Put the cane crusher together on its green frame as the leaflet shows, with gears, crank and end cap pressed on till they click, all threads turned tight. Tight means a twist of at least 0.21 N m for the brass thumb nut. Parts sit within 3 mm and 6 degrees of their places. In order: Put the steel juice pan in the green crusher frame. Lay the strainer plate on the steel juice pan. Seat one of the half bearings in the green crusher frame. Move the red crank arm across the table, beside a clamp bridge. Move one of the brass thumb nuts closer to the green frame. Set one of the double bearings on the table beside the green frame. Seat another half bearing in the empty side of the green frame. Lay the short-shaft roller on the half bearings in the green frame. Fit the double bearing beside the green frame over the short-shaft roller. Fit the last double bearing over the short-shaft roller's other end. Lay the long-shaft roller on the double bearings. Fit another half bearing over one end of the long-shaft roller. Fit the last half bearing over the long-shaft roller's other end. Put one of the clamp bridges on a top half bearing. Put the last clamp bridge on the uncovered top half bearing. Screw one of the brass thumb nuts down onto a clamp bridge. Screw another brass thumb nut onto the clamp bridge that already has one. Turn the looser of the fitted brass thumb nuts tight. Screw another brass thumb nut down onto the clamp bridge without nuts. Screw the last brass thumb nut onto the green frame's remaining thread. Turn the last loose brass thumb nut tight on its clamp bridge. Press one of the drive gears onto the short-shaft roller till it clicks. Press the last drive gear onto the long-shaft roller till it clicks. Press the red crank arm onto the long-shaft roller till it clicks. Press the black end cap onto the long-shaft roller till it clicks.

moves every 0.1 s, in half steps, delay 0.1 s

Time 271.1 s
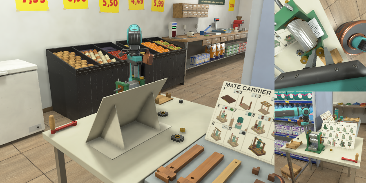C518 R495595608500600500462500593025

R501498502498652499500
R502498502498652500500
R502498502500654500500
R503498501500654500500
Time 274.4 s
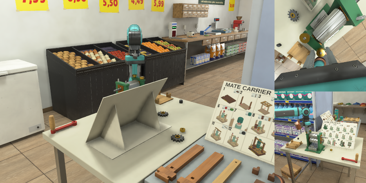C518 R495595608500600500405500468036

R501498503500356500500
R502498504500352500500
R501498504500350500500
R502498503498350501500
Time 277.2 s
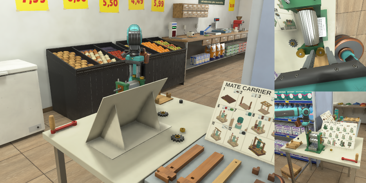C518 R495595608500600500418500557036

hold
hold
hold
hold
R503498501500544500500
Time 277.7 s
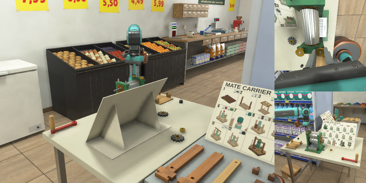C518 R495595608500600500415500552025

R503498501500590500500
R503498501500628500500
R501498502500644500500
R502498501500650500500
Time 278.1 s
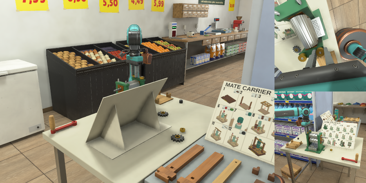C518 R495595608500600500445500583025

R502498501500652500500
R501498502500652500500
R502498502500652500500
R502498502500652500500
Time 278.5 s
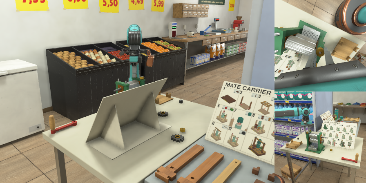C518 R495595608500600500522500598025

R503498501500654500500
R502498503500652500500
R503498503500652500500
R503498502500652500500
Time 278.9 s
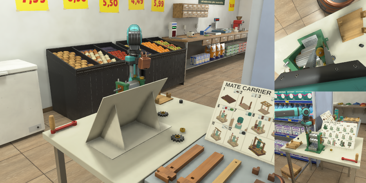C518 R495595608500600500586500551025

R503498504498652499500
R503498503498652500500
R502498502498652500500
R503498504500652500500
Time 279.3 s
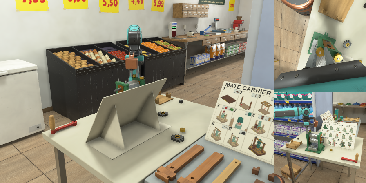C518 R494595608500600500596500473025

R503498503500652500500
R504498502500652500500
R503498503500652500500
R503498502500652500500
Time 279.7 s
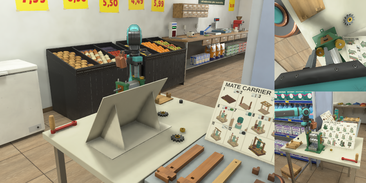C518 R494595608500600500547500412025

R504498502500652500500
R504498503500652500500
R504498502500652500500
R504498501500652500500
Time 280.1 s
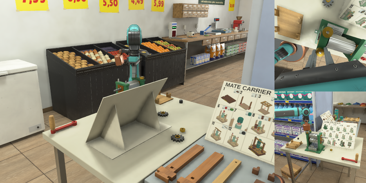C518 R494595608500600500469500405025

R503498503500652500500
R504498502500634500500
R504498501500604500500
R503498502500570500500
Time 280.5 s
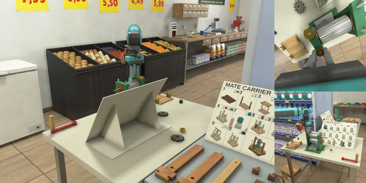C518 R494595608500600500411500454025

R504498502500540500511
hold
R502498501500508500500
hold
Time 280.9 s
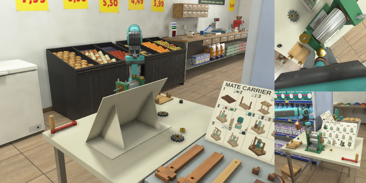C518 R495595608500600500403500475036

hold
hold
R501498504500494500500
R501498504500456500500
R501496504500412500500
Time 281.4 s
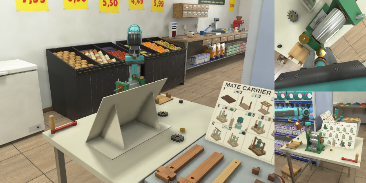C518 R495595608500600500403500476036

R501496502498376499500
R501496503498358499500
R501498503499352502500
R500498503499350501500
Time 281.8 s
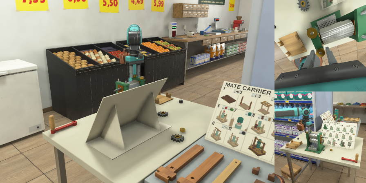C518 R495595608500600500429500430036

R501498502498350501500
R501498502500350500500
R500498502500350500500
R500498502500350500500
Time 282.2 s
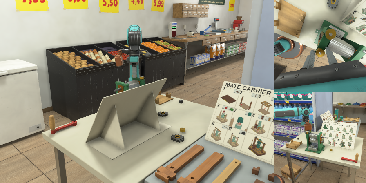C518 R495595608500600500502500400036

R502496502500350500500
R501496503498350499500
R502496504497350500500
R500498503499350501500
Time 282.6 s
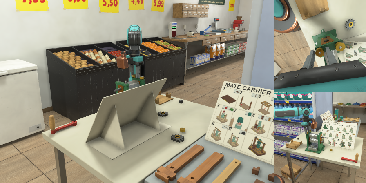C518 R495595608500600501574500432036

R500498504498350501500
R501498502500350500500
R500498502500350500500
R500498502500350500500
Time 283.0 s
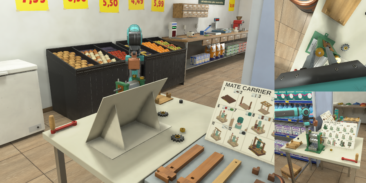C518 R495595608500600500600500506036

R499498502500348500500
R501496503500348500500
R500496503500350500500
R500496503500350500500
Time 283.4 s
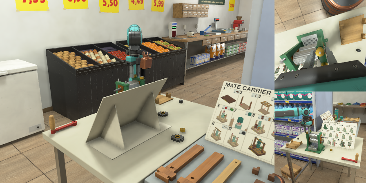C518 R495595608500600500564500577036

R499498503500350500500
R501498502500350500500
R502498502500350500500
R502498502502350500500
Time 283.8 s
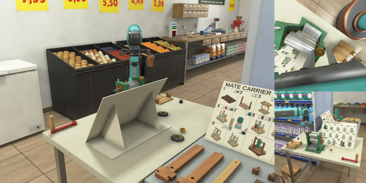C518 R495595608500600499489501599036

R501498503501368503500
R501498503502396501500
R500498503500432500500
R500496503500462500464
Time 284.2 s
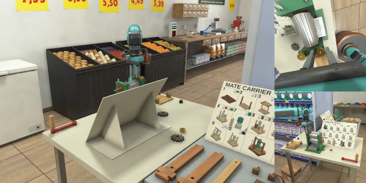C518 R495595608500600500429500571036

R500496503500482500500
hold
hold
hold
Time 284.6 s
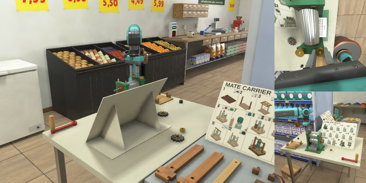C518 R494595608500600500415500553025

hold
R504496502500546500500
R504498502500592500500
R504498502500632500500
R503498503500648500500
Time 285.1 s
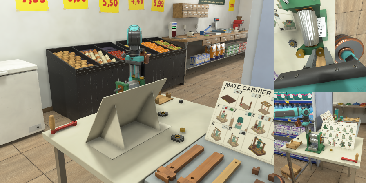C518 R494595608500600500425500566025

R503498502500652500500
R504498502500654500500
R501498502500656500500
R502498502500656500500
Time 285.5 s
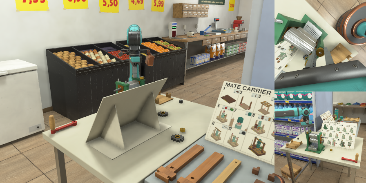C518 R494595608500600500493500600025

R502498502500656500500
R503498501500656500500
R504498502500656500500
R503498503500656500500
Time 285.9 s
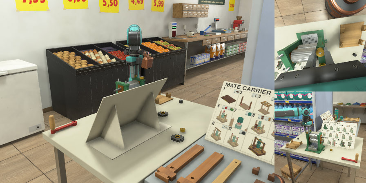C518 R494596608500600500569500572025

R503498502500654500500
R504498502500654500500
R504498503500656500500
R502496502500656500500
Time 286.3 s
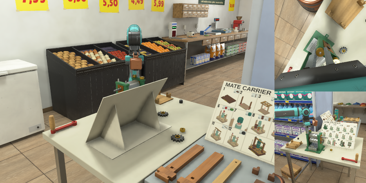C518 R494596608500600500600500499025

R502496502500656500500
R503496503500656500500
R504496502500656500500
R503496503500656500500
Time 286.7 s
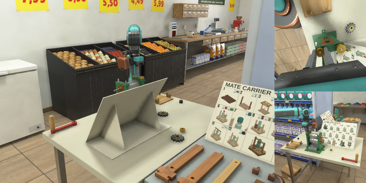C518 R494596608500600500567500426025

R503496502500656500500
R503496503500656500500
R504496502500658500500
R504496502500652500500
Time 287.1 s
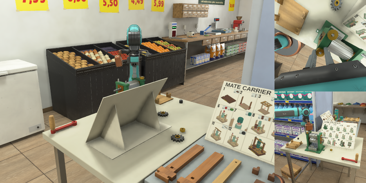C518 R494596608500600500492500400025

R502496501500628500500
R504496503500596500500
R504496502500560500500
R503496503500536500500
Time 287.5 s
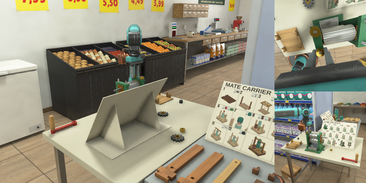C518 R494596608500600500429500429025

hold
hold
hold
hold
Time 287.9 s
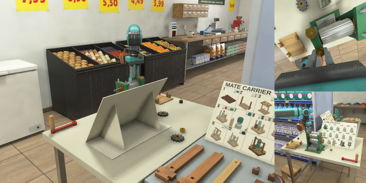C518 R494596608500600500420500439025

R503496502498504499511
hold
hold
R500498503500502500500
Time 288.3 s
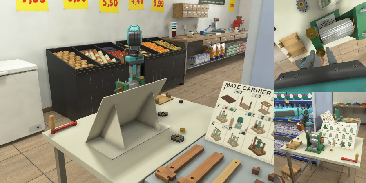C518 R495596608500600500420500440036

hold
hold
R500494503500488500500
R500488503500474500500
R500480503500446500500
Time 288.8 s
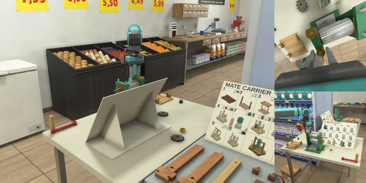C518 R495596608500600500420500440036

R500472503500422500500
R500468503500402500500
R503466500500394500500
R508474495498392501500
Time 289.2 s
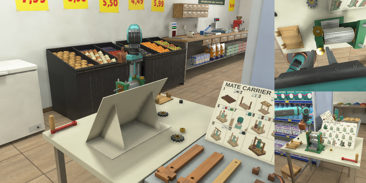C518 R495592608500600500445500416036

R518482487498392501500
R525490480498390501500
R531494473500388500500
R532496472500384500500
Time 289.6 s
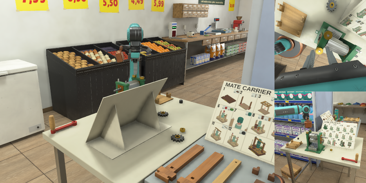C518 R497589606500600500500500400036

R535496471500382500500
R535496471500382500500
R533498470500384500500
R529500474498388499500
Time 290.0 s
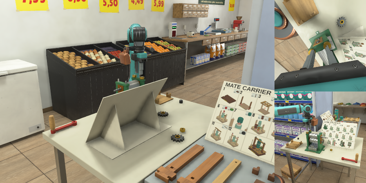C518 R502589601500600500559500419036

R526504480499392499500
R516512488499390498500
R509520495500388500500
R502526499500388500500
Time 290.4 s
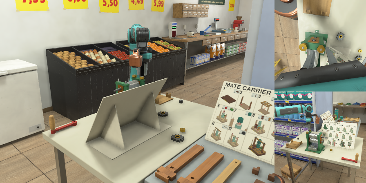C518 R506590597500600500594500467036

R500526502500394500500
R500522504500412500500
R502514504498434500500
R501506502498460500500
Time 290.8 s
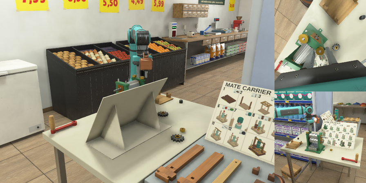C518 R506594597500600500597500524036

R501502503500480500464
R501500503500494500500
hold
hold
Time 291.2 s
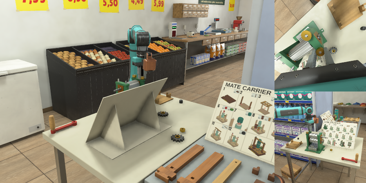C518 R506595597500600500591500540025

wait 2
R503500503500546500500
R503500503500590500500
R503500503500628500500
R501500502500644500500
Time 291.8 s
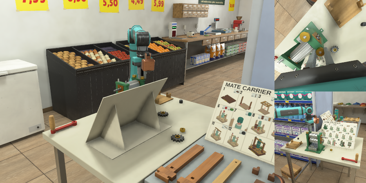C518 R506595597500600500597500525025

R502500502500650500500
R502500504500652500500
R503500503500652500500
R504500502499652498500
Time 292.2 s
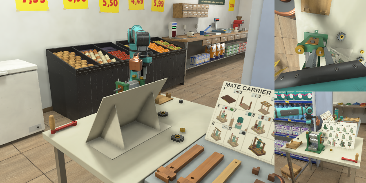C518 R506595597500600500587500451025

R503500503499652498500
R503500502498652499500
R504500502498652499500
R503498503500652500500
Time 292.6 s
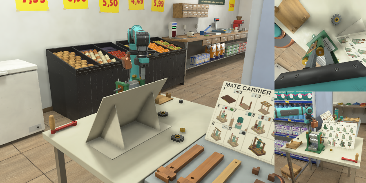C518 R506595597500600500525500403025

R504498502500654500500
R504498501500654500500
R504498501500654500500
R504498502500636500500
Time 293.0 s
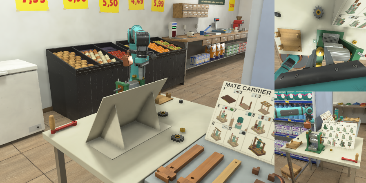C518 R506595597500600500448500414025

R504498502499608499500
R503498502498572499500
R503498504500544500500
hold
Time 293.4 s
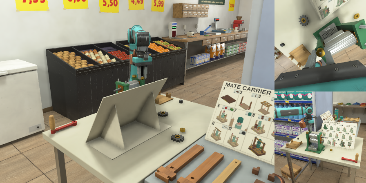C518 R506595597500600500408500460027

hold
hold
hold
R503498505501504498510
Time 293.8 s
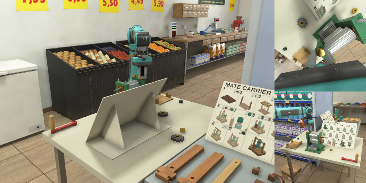C518 R506595597499600500405499468027

R503498505501504498509
hold
hold
hold
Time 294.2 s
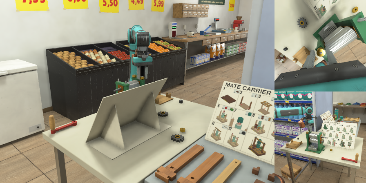C518 R506595597500600500405500470036

hold
R499482502
R499466502499498502500
R493444496497490501500
R485434487498478499514
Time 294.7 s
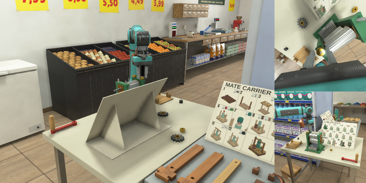C518 R506594597500600500405500470036

R466440468500466500500
R444456448500454500500
R422474427500442500500
R405486411500432500500
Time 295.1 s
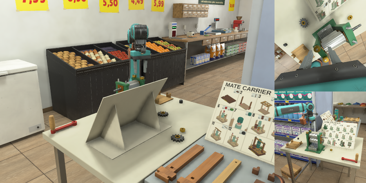C518 R502585593500600500410500456050

R397492404500426500500
R394496398499424502500
R391502397499424501500
R392508398499424501500
